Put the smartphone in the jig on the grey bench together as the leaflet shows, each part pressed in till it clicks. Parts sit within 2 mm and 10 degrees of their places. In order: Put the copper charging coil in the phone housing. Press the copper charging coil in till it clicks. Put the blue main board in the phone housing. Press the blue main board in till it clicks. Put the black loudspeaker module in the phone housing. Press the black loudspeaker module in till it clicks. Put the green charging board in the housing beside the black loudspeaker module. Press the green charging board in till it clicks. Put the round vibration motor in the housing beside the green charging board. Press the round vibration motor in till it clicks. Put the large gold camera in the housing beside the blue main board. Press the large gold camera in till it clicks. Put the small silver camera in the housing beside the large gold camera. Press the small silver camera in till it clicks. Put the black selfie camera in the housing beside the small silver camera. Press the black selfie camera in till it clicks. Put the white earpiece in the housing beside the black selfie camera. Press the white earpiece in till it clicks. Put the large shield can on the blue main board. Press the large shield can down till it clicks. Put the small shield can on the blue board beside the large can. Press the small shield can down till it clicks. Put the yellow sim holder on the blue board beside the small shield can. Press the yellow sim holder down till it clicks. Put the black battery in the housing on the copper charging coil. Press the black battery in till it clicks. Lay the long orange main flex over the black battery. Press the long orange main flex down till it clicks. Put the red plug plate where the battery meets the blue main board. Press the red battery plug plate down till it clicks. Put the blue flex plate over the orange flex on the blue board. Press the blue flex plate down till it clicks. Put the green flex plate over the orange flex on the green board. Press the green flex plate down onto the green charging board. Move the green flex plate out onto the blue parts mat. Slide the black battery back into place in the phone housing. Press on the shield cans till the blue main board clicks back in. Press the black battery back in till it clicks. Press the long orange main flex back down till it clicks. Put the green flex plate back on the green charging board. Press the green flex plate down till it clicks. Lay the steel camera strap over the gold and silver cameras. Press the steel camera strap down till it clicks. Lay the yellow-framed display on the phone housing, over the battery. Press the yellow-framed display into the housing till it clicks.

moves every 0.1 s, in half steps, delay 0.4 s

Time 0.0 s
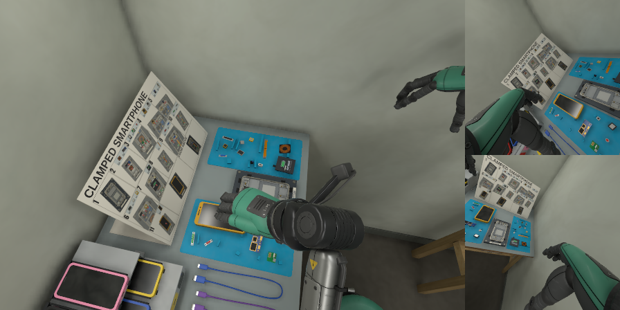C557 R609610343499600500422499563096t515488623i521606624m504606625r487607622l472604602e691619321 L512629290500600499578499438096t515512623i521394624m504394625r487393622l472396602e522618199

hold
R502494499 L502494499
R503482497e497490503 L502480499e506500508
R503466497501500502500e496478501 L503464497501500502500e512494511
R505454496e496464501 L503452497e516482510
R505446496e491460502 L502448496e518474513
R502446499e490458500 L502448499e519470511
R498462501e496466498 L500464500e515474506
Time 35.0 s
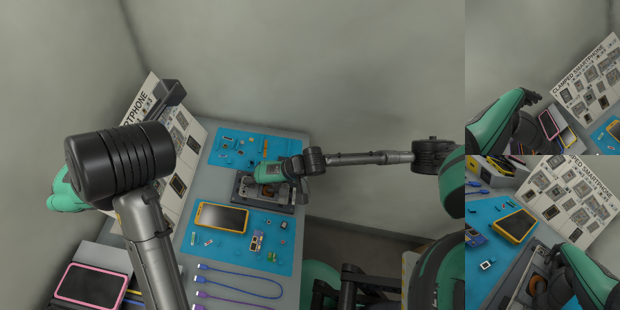C557 R522691337489599501403489520022t516521605i516574607m507543574r490540566l479539560e636651342 L458595288501600499593499464096t515512623i521394624m504394625r487393622l472396602e505595215

Rt499501499
hold
hold
hold
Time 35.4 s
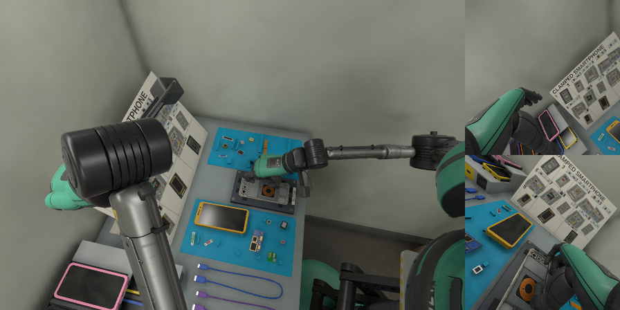C557 R522686339488599500403488520025t517519607i516574607m507543574r490540566l479539560e636649344 L457595288501600499593499464096t515512623i521394624m504394625r487393622l472396602e505595215

R498496483500502497500
R495492461499502493500
R491492436499504490500
R489496419498506486500
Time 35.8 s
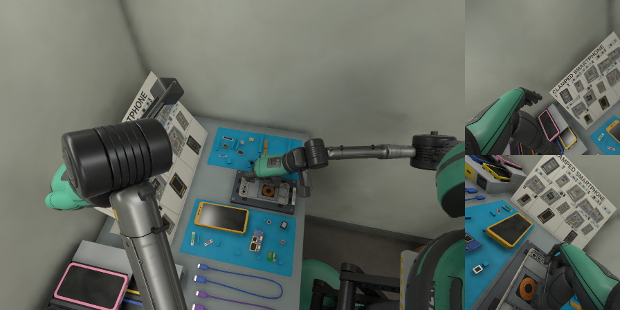C557 R522686339488599500403488520024t517519606i516574607m507543574r490540566l479539560e637649344 L457595288501600499593499464096t515512623i521394624m504394625r487393622l472396602e505595215

R487498410497508484500
R487498407498508483500
R487498407498508483500
R489500409497506484500
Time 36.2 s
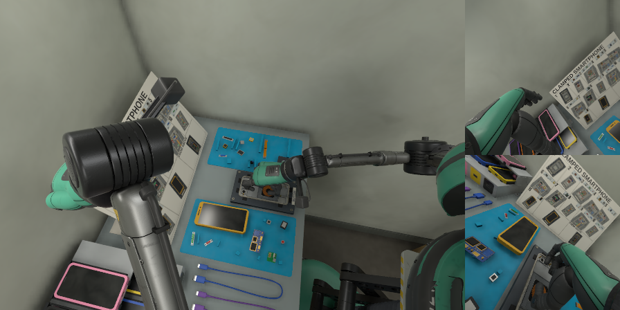C557 R521685329493600500403494522024t517519606i516574607m507543574r490540566l479539560e632652342 L457595288501600499593499464096t515512623i521394624m504394625r487393622l472396602e505595215

R489510419497506487500
R492518430498506489500
R493518453498504491500
R496514474
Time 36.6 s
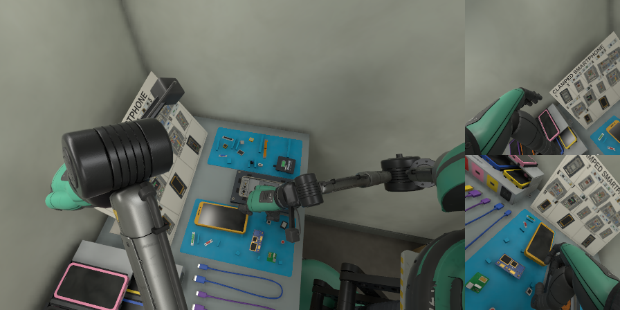C557 R519684310506600498404506527024t517519606i516574607m507543574r490540566l479539560e619660333 L457595288501600499593499464096t515512623i521394624m504394625r487393622l472396602e505595215

R499510490
hold
hold
hold
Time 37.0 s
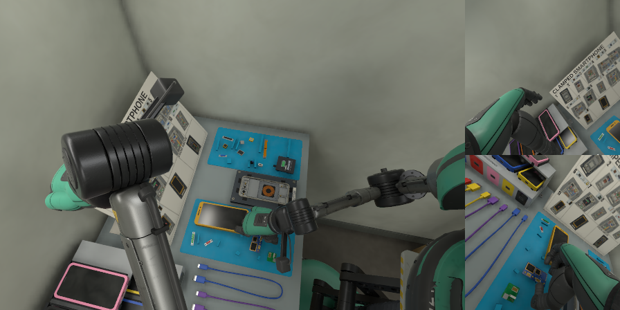C557 R518687297513599496406514530024t517519606i516574607m507543574r490540566l479539560e609664325 L457595288501600499593499464096t515512623i521394624m504394625r487393622l472396602e505595215

hold
R499516496499500499500
R498530491497498497500
R498530491
R499520496
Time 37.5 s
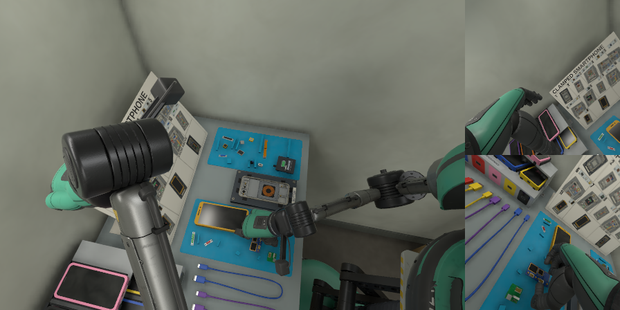C557 R518688296513599496406514530024t517519606i516574607m507543574r490540566l479539560e609664324 L457595288501600499593499464096t515512623i521394624m504394625r487393622l472396602e505595215

R500510500
hold
Ri500501501
Rt500502500i500498501
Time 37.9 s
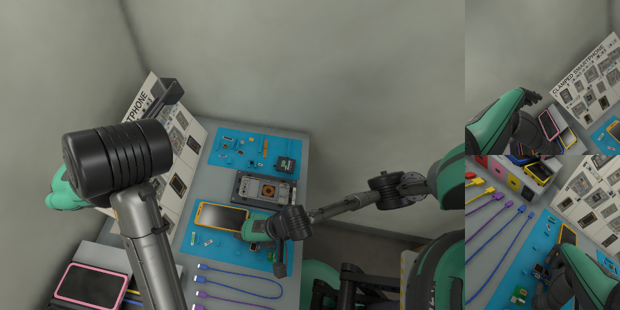C557 R517693294515599495406515529024t517519606i516574607m507543574r490540566l479539560e610665323 L457595288501600499593499464096t515512623i521394624m504394625r487393622l472396602e505595215

Rt500504500i500496501
Ri500495500
Rt501504500i501495500
Ri501495500
Rt500503500i500495500
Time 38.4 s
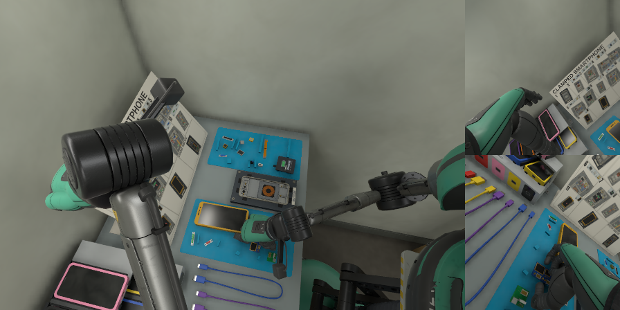C557 R517694295514599495406515529023t517520606i517573608m507543574r490540566l479539560e610665323 L457595288501600499593499464096t515512623i521394624m504394625r487393622l472396602e505595215

Ri500495500
Rt500499500i500499500
Rt500501499i500498499m500500499r500500499l500500499
Rt500502499i500498499m500500497r500500497l500500497
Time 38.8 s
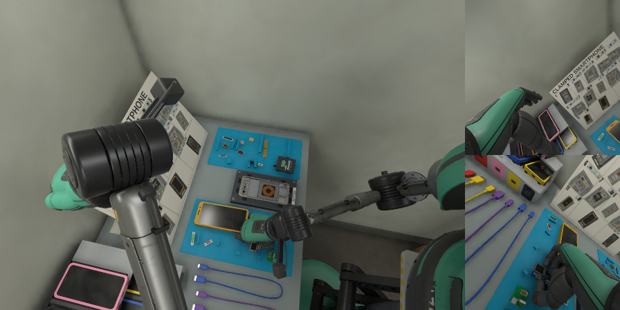C557 R517694295514599495406515529016t517525606i517567608m507543574r490540566l479539560e610665323 L457595288501600499593499464096t515512623i521394624m504394625r487393622l472396602e505595215

Rt500503499i500497499
R500494500m500500497r500500497
R500486500i501496499m500500497r500500497l501501498
R500478500m500500497l501501498
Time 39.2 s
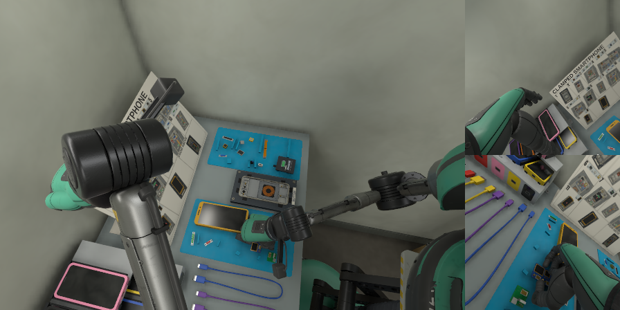C557 R517694295514599495406515529015t517525606i517566608m507543574r490540565l479539559e610665323 L457595288501600499593499464096t515512623i521394624m504394625r487393622l472396602e505595215

R500472503m500500497r500501498l500501498
R499464517
R499460535500498503500
R499472559499496508500m500501499r500501499l500500499e519484539
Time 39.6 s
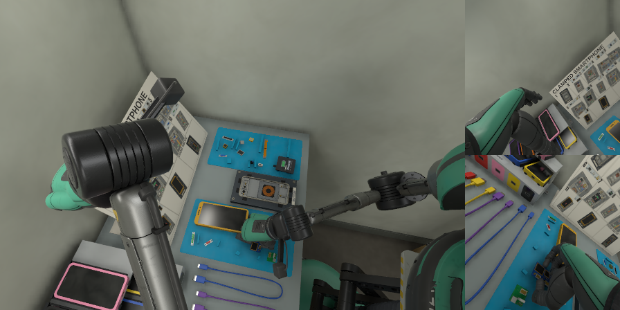C557 R517692295514599495406515529014t518526606i517566608m507543569r490540562l479540556e610665323 L457595288501600499593499464096t515512623i521394624m504394625r487393622l472396602e505595215

R501486577499496511500
R503494588498496510500
R502498589498494510500
R500500588499494511500
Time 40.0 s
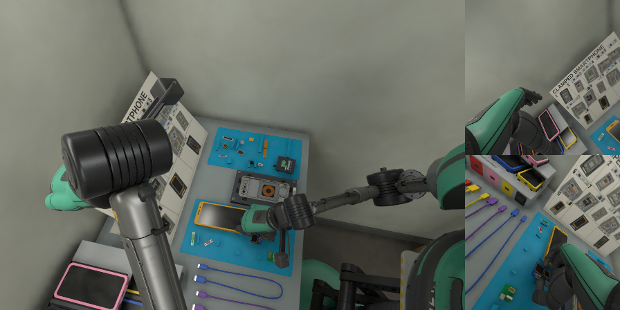C557 R517685300513599495405514528014t518526607i518566608m507543567r490541560l478540554e609664325 L457595288501600499593499464096t515512623i521394624m504394625r487393622l472396602e505595215

R499502586499496511500
R501512579499496511500
R503522567498496510500
R502522544
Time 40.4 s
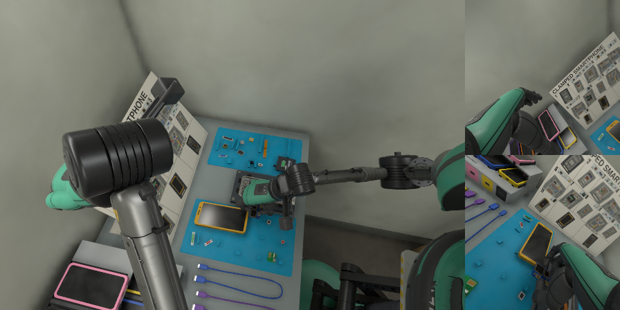C557 R517684318505600494403506525015t518526607i518566608m507544566r490542559l478540554e617660335 L457595288501600499593499464096t515512623i521394624m504394625r487393622l472396602e505595215

R500518524500500503500
R501510510
R500504503501500501500
hold
